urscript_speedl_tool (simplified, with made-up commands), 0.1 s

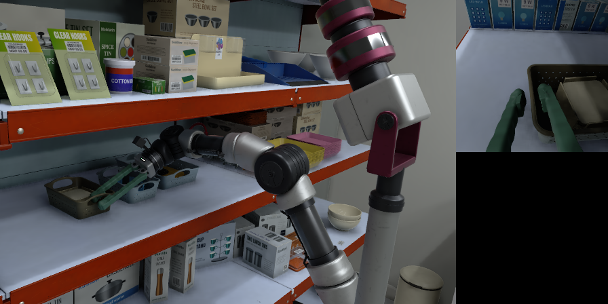R -290 427 1032, -64 49 -59, -75 -26 60, 18. Camera 1691, 2 26 97, 100 -8 0

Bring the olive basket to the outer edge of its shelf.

speedl(in_tool([-0.001, -0.002, -0.003, 0.00, 0.00, 0.00]), a=5)
rq_move(254)
